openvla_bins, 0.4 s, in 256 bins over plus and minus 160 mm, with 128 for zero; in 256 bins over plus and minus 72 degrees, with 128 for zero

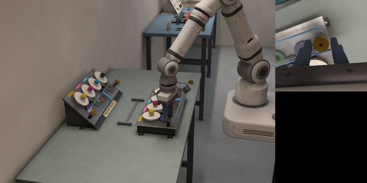R 130 105 1541, 4 91 41, -49 37 -79, 35. Base. Camera 823, -3 -91 -41

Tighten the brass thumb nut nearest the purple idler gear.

129 128 128 128 128 128 4 128 128 128
